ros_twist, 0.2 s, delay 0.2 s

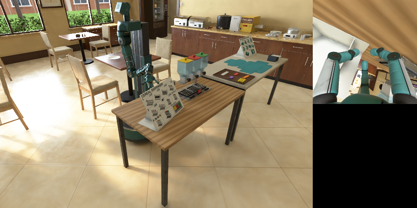R 102 473 843, -2 68 -73, -100 -5 -2, 32, tips 0 -25 152, 21 12 152, -21 12 152. Base. Camera 1169 1628 1613, -58 -63 -51, -73 69 -2

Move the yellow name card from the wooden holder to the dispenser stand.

twist: {linear: {x: 0.000, y: 0.000, z: 0.000}, angular: {x: 0.00, y: 0.00, z: 0.00}}
gripper: {position: 0.033}
thumb: {thumb_x: 0.000, thumb_y: 0.000, thumb_z: 0.000}
index: {index_x: 0.000, index_y: 0.000, index_z: 0.000}
middle: {middle_x: 0.000, middle_y: 0.000, middle_z: 0.000}
cmd_vel: {linear: {x: -0.300, y: -0.015}, angular: {z: 0.55}}
